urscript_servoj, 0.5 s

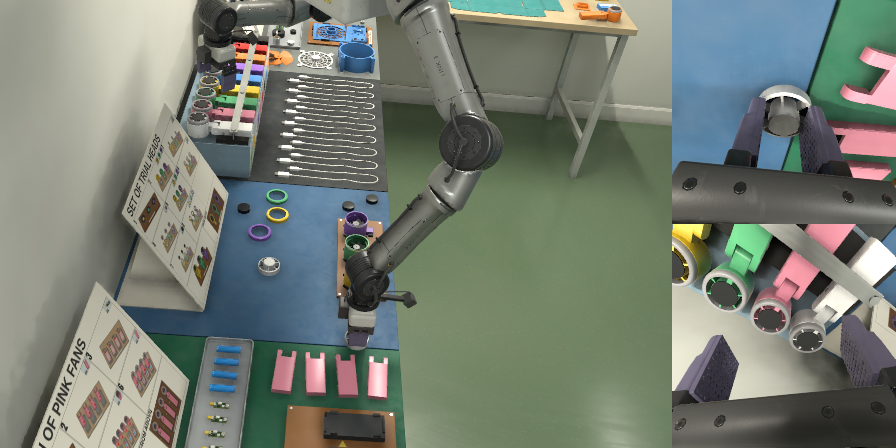R joints -40 6 0 140 0 -100 0, 150 -261 247, 0 -7 -100, -7 99 -7, 94. L joints 6 56 -61 72 58 -37 -19, 259 492 26, 0 0 -100, 63 78 -1, 34. Torso joints 640. Base. Camera 1015 1210 1182, -52 -57 -64, -78 62 9
servoj([-0.6979, 0.1051, -0.0038, 2.4517, 0.0041, -1.7525, 0.0008]) # right
rq_move(0) # right
servoj([0.1129, 0.9822, -1.0594, 1.2604, 1.0096, -0.6413, -0.3331]) # left
rq_move(164) # left
set_torso([0.640])
set_base([0.000, 0.000, 0.0000])

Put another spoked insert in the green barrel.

servoj([0.1116, 0.9876, -1.0583, 1.2694, 1.0075, -0.6440, -0.3281]) # left
rq_move(255) # left
